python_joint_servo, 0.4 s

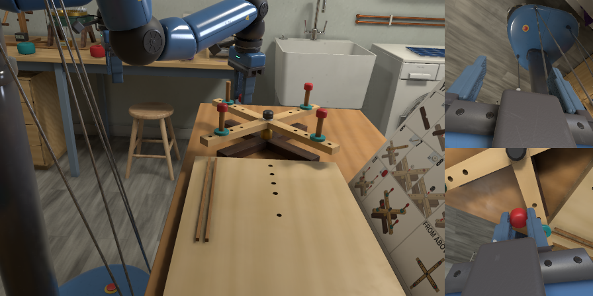R joints -24 9 96 5 -102 16, 455 -31 154, 1 10 -100, 15 -98 -10, 25. L joints -7 -46 141 0 -96 7, 165 205 176, 0 0 -100, 0 -100 0, 94. Torso joints 840. Base. Camera 33 -873 438, 36 83 -42, 92 -39 3
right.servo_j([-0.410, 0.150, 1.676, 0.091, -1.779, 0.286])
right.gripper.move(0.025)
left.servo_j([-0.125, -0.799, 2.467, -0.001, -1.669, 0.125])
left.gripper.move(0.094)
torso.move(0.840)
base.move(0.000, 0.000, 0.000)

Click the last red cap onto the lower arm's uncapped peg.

right.servo_j([-0.569, 0.323, 1.526, 0.075, -1.798, 0.227])
right.gripper.move(0.000)
left.servo_j([-0.119, -0.800, 2.467, 0.000, -1.667, 0.120])
